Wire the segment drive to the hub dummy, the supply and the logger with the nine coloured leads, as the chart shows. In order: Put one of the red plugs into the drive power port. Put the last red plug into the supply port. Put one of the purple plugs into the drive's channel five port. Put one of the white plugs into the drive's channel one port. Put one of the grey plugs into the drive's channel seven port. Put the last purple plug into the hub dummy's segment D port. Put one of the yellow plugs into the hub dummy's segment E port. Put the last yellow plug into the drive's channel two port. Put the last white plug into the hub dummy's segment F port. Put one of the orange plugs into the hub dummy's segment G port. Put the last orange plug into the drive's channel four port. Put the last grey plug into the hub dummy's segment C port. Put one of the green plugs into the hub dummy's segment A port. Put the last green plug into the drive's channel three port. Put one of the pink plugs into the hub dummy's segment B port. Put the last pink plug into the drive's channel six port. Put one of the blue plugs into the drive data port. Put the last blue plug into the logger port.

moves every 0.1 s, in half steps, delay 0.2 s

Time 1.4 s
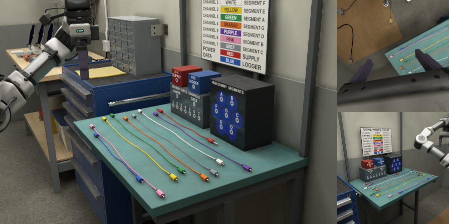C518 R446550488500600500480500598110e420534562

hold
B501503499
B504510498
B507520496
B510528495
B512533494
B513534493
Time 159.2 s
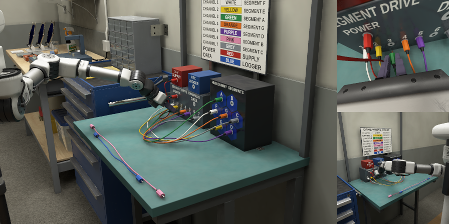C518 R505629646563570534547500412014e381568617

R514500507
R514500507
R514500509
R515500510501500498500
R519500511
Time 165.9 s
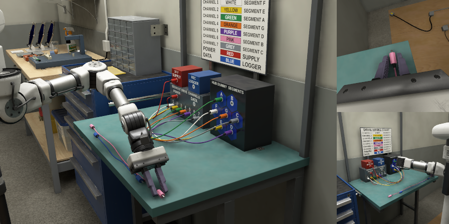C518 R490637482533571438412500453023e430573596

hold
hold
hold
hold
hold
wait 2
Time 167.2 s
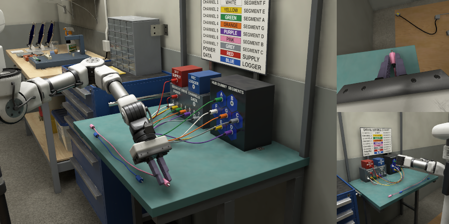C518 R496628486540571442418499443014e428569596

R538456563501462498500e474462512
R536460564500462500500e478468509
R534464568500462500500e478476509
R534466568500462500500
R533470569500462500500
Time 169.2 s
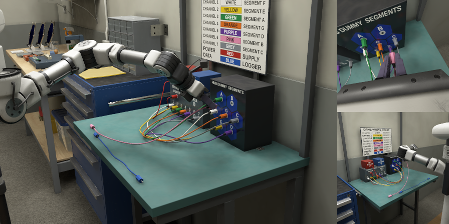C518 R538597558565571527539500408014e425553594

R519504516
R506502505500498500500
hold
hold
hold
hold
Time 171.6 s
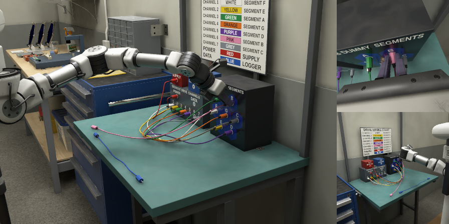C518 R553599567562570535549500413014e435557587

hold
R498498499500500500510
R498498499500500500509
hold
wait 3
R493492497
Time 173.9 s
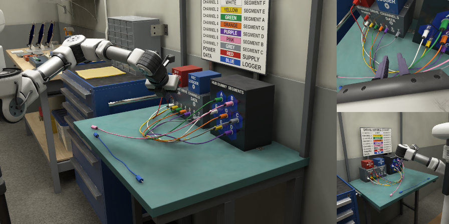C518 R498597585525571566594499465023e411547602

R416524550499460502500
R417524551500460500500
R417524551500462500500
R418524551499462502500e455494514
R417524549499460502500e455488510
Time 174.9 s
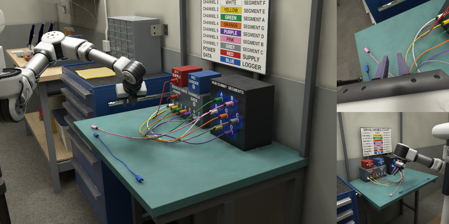C518 R455609610478571567595499532023e390545609

R417530542499462502500
R416534540500460500500
R422540529500464500500e462496501
R431550513500468500500e474494499
R447548499500476500500
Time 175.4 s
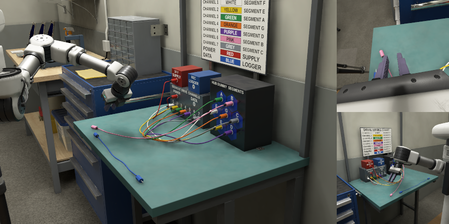C518 R431618623454571553575500566023e374548613

R464544492500484500500
R478530490500490500500
R492514494
hold
hold
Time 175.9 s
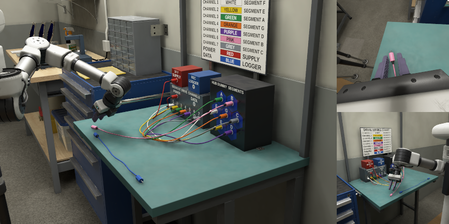C518 R420628622445571545563500577023e371551614

R491510505
R480522508500498500500
R480534508
R487538505
R494534504
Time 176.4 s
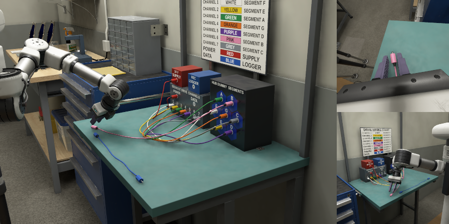C518 R417633623445571545563500578023e370553615

R499522502
R500510500
hold
R500504500498500499477
hold
hold
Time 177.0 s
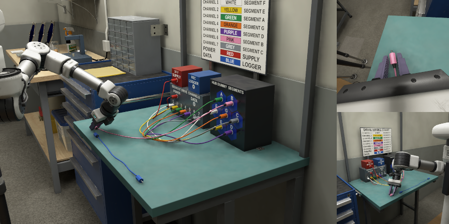C518 R416637624445570545563500578023e370555615

hold
hold
hold
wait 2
R508484506500508500500
R518464509500516500500
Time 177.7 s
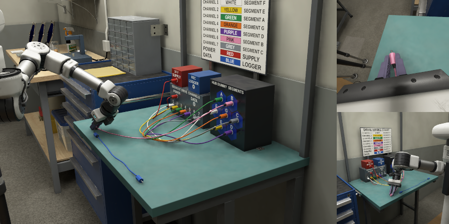C518 R416637623445571544563500578014e370555616

R527442509500526500500
R534432508502534501500
R540442499502536501500e495476491
R545462489500536500500e499494497
R549476481500538500500e504506502
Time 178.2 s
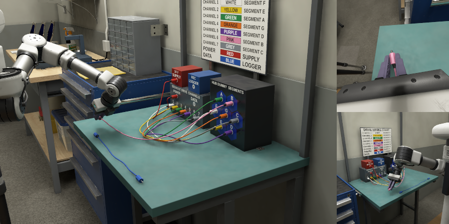C518 R423625625455570555578500563014e369548613

R552480479500538500500e511502501
R553486477500538500500
R552488474500538500500
R551490472500538500500
R553494472500536500500
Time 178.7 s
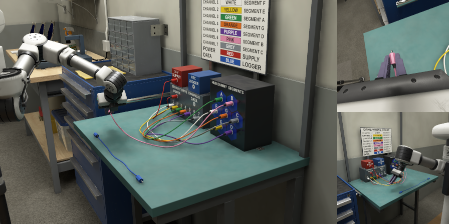C518 R436619620476571567594500533014e371547613

R553496472501536498500
R554496471500538500500
R554496471500538500500e510516507
R555498473500538500500e504534515
R555500478498536499500e504528511
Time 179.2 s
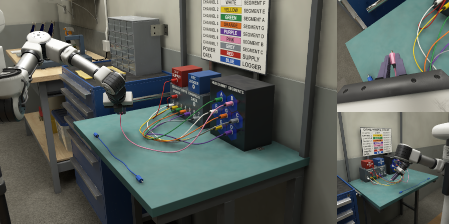C518 R450618612500570571600501499014e375545612

R554500480500536500500
R553502481500538500500
R554504484500538500500e497524510
R554506490500538500500e493544514
R554508493501538498500e492538512
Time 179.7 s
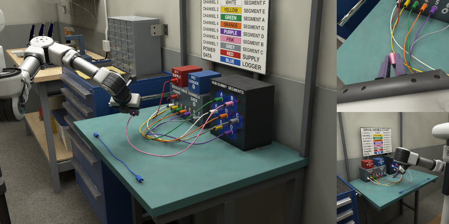C518 R465618607524571566594501466014e377550613

R555510497501538498500
R555512500500538500500
R555516506498538499500
R556518514498536499500
R559520520500536500500
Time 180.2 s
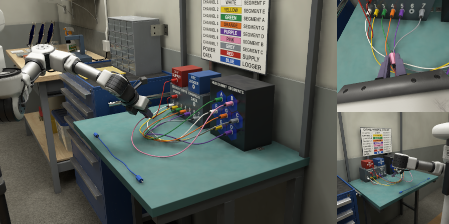C518 R481621606547571553574500433014e376559616

R568522524500538500500
R580524532500534500500e523520502
R588522538498528499500e540518499
R586518539498518499500e551514496
R577514537501508498500
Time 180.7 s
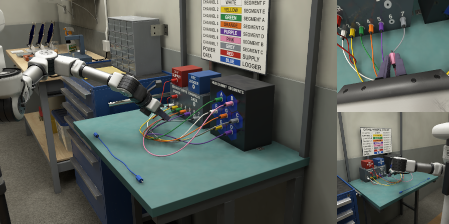C518 R498626612560571537552501415014e378563617

R560508531501502498500
R542506523
R523502513
hold
hold
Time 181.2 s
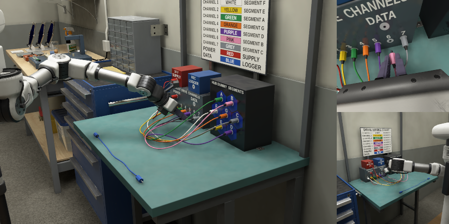C518 R515629620562571533547500412014e391568615

hold
R511500505
R522500510
R525500512
R520498510
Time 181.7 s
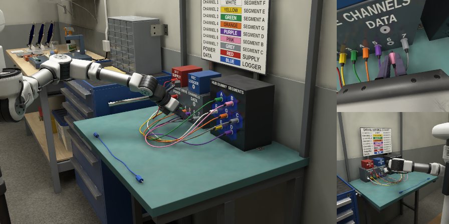C518 R516629621562571533547500412014e392568615

R516498508
R514498509
R513500506
R514502507
R516500508501502498500
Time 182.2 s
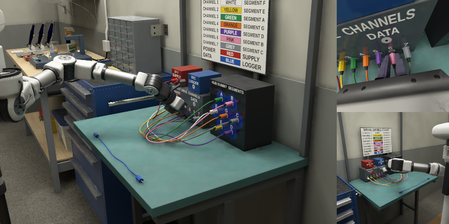C518 R521629623562571533547500412014e397569614

R517500511
hold
R513500506
hold
hold
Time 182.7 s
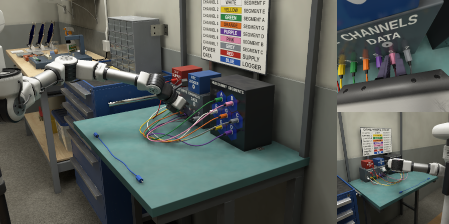C518 R522629624562571533547500412014e398569614

R504500502
R500498500
R498498499
hold
hold
R498498499500500500510
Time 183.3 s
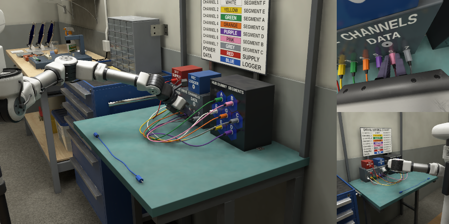C518 R522629624563570533547500411014e397569614

R498498499500500500509
hold
hold
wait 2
R489498495
R469494485e475484506
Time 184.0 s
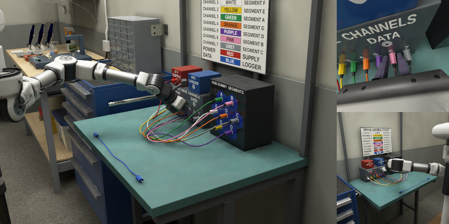C518 R522629624563570533547500411023e397569614

R445490471
R423490458
R409488449
R407486444499504502500e421470506
R418476436499512502500
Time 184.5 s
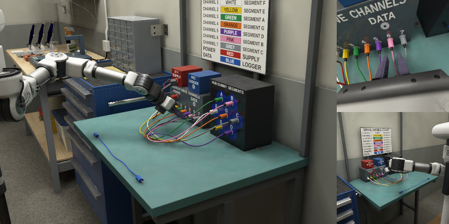C518 R509627617563570533547500412023e388566616

R436464425499524502500
R457460419499532502500
R474466416499538502500
R484476414500540500500e480470490
R485484411500540500500
